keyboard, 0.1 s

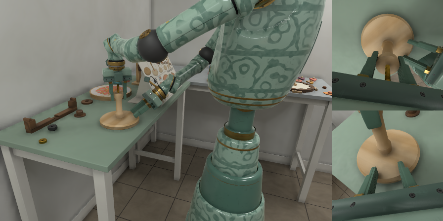R -128 399 939, -77 57 -29, -35 0 94, 44. L -192 319 915, 1 100 0, 95 0 33, 41. Base. Camera 434, 1 38 92, 100 -2 0

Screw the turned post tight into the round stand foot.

L> e2 x10
